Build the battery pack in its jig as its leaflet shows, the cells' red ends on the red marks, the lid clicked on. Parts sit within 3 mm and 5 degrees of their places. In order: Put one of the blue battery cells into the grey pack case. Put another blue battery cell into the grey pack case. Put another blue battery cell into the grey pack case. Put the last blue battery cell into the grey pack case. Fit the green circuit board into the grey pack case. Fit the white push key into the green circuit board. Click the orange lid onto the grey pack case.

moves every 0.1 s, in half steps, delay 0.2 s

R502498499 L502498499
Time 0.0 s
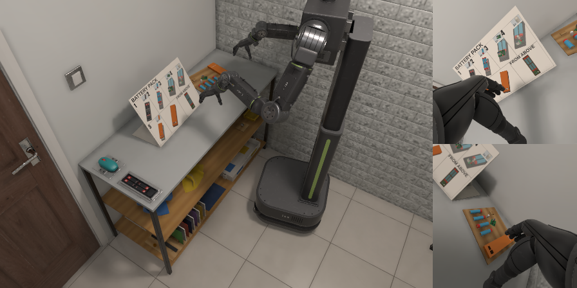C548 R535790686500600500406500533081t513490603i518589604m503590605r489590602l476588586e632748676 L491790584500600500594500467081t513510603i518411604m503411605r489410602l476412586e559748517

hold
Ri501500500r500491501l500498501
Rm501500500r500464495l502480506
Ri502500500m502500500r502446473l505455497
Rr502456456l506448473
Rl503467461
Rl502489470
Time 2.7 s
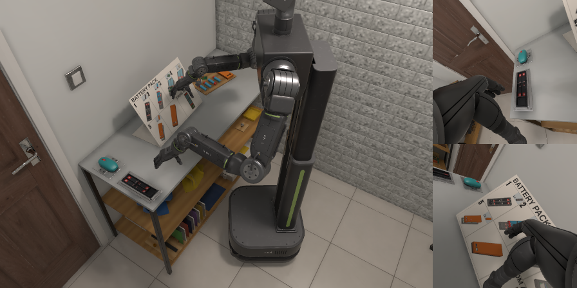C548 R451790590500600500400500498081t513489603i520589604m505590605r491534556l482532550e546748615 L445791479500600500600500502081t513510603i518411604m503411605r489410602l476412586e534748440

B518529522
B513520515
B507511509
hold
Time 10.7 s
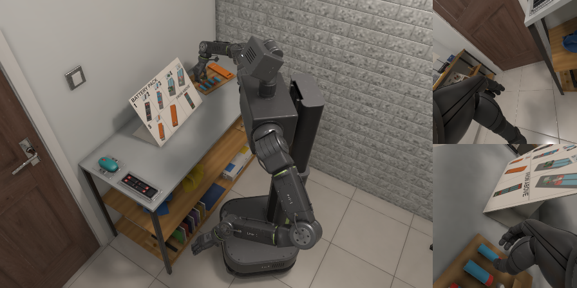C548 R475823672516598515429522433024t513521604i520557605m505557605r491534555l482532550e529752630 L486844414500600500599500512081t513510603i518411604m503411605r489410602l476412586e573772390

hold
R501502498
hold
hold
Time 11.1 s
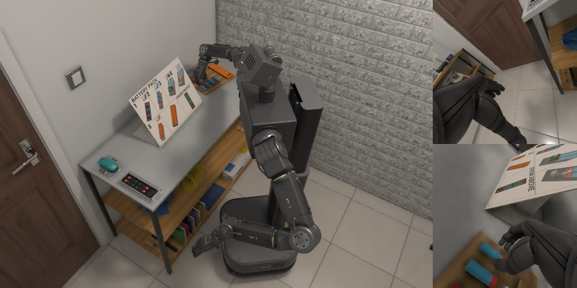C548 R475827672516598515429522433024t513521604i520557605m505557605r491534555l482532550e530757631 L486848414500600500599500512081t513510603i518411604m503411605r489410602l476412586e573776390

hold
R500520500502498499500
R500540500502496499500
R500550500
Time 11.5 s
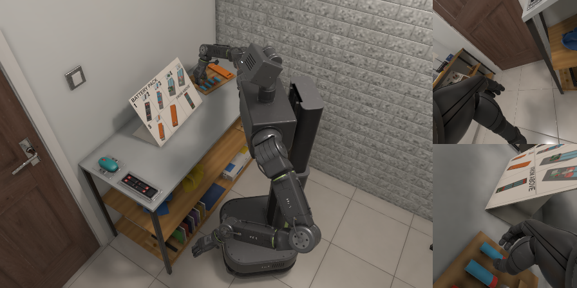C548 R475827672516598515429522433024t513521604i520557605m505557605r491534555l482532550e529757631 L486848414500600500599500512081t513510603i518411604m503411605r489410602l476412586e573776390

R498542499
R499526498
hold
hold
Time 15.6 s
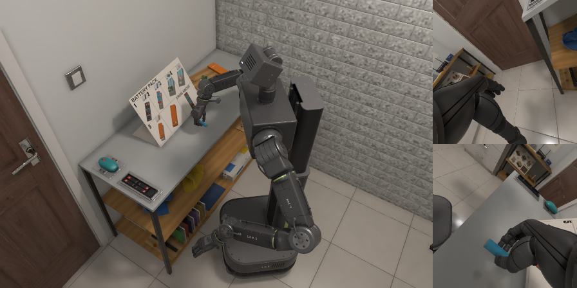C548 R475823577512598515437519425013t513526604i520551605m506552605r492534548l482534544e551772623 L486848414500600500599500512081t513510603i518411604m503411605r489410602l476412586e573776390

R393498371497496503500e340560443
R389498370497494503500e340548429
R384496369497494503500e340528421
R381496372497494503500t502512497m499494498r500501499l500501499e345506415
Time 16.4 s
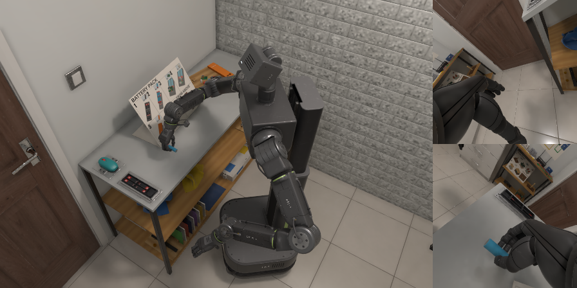C548 R438824534511599513442517421013t513526605i520551605m505552605r492535547l482534543e496784606 L485849414500600500599500512081t513510603i518411604m503411605r489410602l476412586e573776390

R371496388499496504500
R374498393499496504500
R383502401499496504500
R397508416500496506500
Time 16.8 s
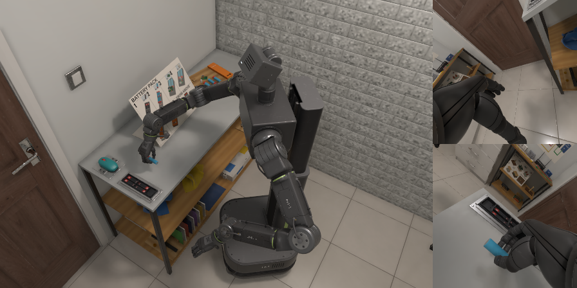C548 R416824515511599512443516419013t513526605i520551605m505551605r492535547l482535543e477782585 L486849414500600500599500512081t513510603i518411604m503411605r489410602l476412586e573776390

R414516432
R440522454
R467526476
R486520493
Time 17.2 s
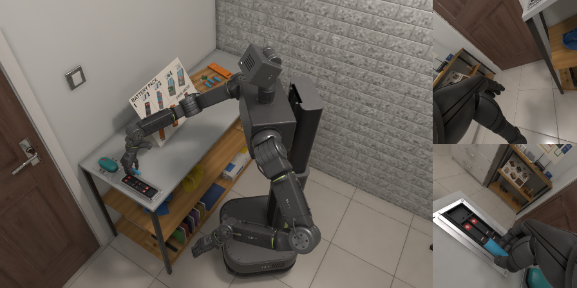C548 R399826501510599511445515418013t513526605i520552605m505551605r492535547l482535543e467776560 L486849414500600500599500512081t513510603i518411604m503411605r489410602l476412586e573776390

hold
R499502502
hold
hold
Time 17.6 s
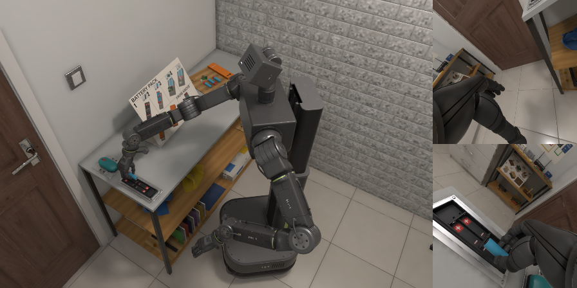C548 R396830499508599512445514418013t513526605i520551605m505551605r492535547l482535543e466774552 L486849414500600500599500512081t513510603i518411604m503411605r489410602l476412586e573776390

hold
hold
hold
R502498506
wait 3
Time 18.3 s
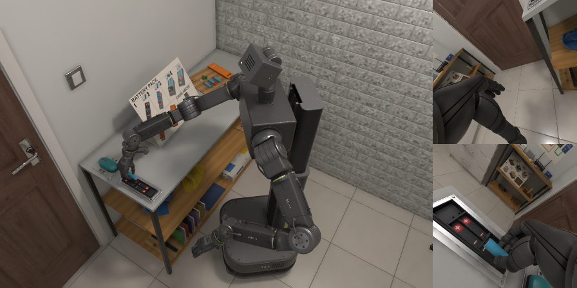C548 R395830499508599512445514418013t513526605i520551605m505551605r492535547l482535543e466774552 L486849414500600500599500512081t513510603i518411604m503411605r489410602l476412586e573776390

R501498504500498500500
R501502502t500512496m500496498r500501500l500501500
R501506502500496500500
R501510502501496502500
R501512502501496502500
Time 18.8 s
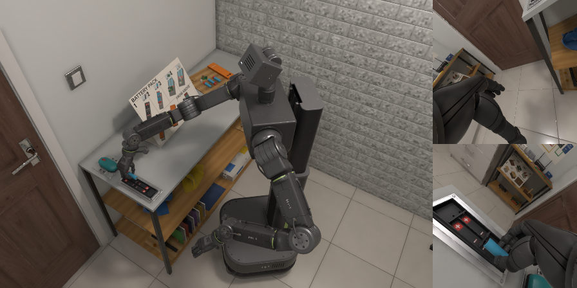C548 R395830499508599512445514417013t513526605i520551605m505551605r492535547l482535543e466774552 L486849414500600500599500512081t513510603i518411604m503411605r489410602l476412586e573776390

R501514502
R502514501
R502512501
R502508501
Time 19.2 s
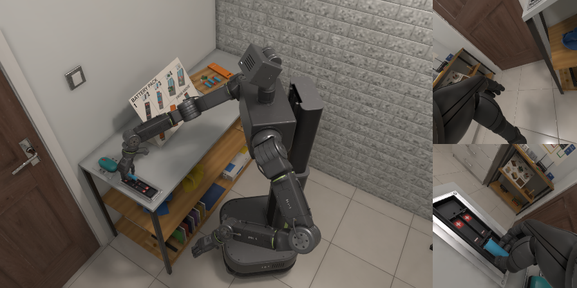C548 R395832499507599512447514416013t512526604i520551605m505552605r492536547l481535543e466774550 L486849414500600500599500512081t513510603i518411604m503411605r489410602l476412586e573776390

hold
hold
hold
Rt501507498i499496499m500497499
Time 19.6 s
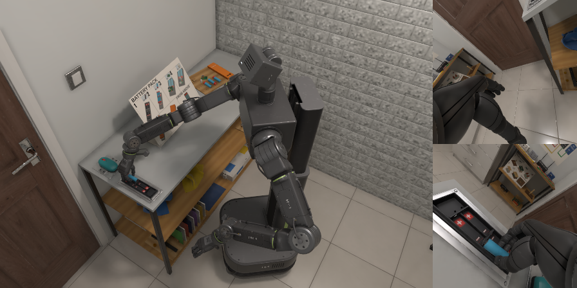C548 R395834499507599512447514416013t512526604i520552605m505552605r492536547l481535543e466774549 L486849414500600500599500512081t513510603i518411604m503411605r489410602l476412586e573776390

Rt500501500i500499500m500499500
Rt500499500i500501500m500501500
Rt500499500i500501500m500502500
Rt500498500i500502500m500502500
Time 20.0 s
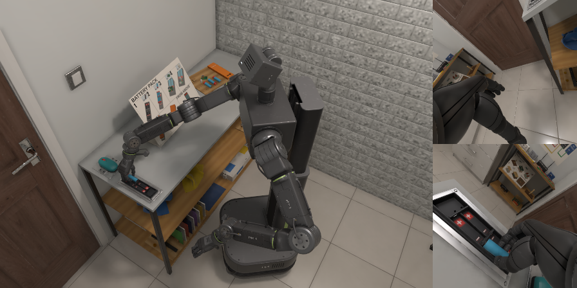C548 R395834499507599512447514416015t513525605i520552606m505552605r492536547l481535543e466774549 L486849414500600500599500512081t513510603i518411604m503411605r489410602l476412586e573776390

Rt500497500i500503500m500503500
Ri500503500m500503500
R502494501i500503500r500499503l500500502
R503476505500502500500m500502500l501498504
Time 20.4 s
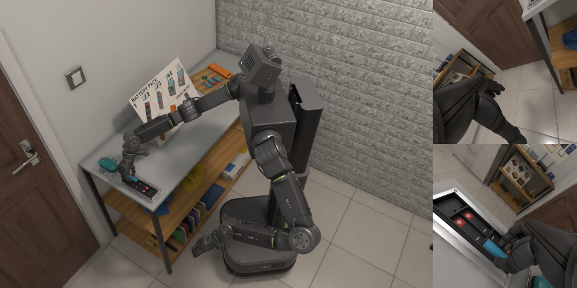C548 R395834499507599512447514416020t513523605i520555606m505555605r492536547l481535543e466774549 L486849414500600500599500512081t513510603i518411604m503411605r489410602l476412586e573776390

R509454512500508500500r500497504l501498505
R532444541500520500500r500499504l500499503
R561446575499532498500r500499504
R589462607499544498500r500501503l500500501e549540667
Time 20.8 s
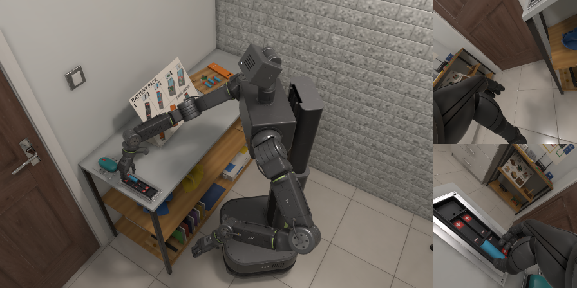C548 R395830500507599512445514418023t513522605i520557606m505557605r492534551l482534547e466774552 L486849414500600500599500512081t513510603i518411604m503411605r489410602l476412586e573776390

R606478625499552498500r500500502l500500501
R614492631501560498500l501499502
R615496635501566496500r500500501e582500652
R613498636501570496500e578472647
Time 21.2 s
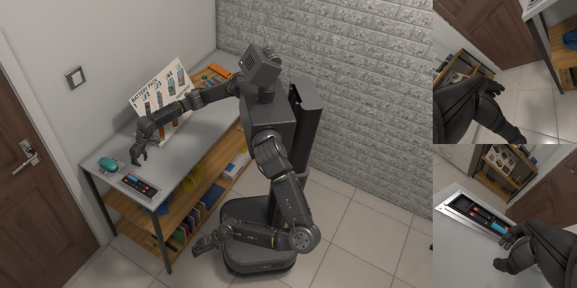C548 R410823517509599510426514434024t513521605i520557606m505558605r492534555l482534548e473781577 L486849414500600500599500512081t513510603i518411604m503411605r489410602l476412586e573776390

R611500638499572496500l500500501e580452638
R611502638500576494500e585446624
R610500640498578494500e588434611
R608500641500582494500e589426600
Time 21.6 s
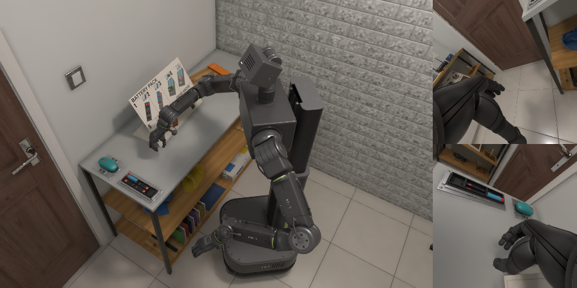C548 R429823539513599505406514469024t513521605i520557606m505558605r492534555l482533550e488778603 L486849414500600500599500512081t513510603i518411604m503411605r489410602l476412586e573776390

R607500643501584496500
R603500644501586496500
R601500645499586496500
R597500648499588496500
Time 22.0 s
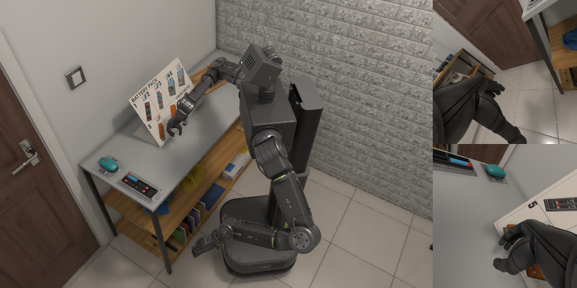C548 R448823562516599497403516516024t513521605i520557606m505558605r492534556l482533550e503767621 L486849414500600500599500512081t513510603i518411604m503411605r489410602l476412586e573776390

R595500648499588496500
R592500651501588496500
R588500652501588496500
R583498656499588498500
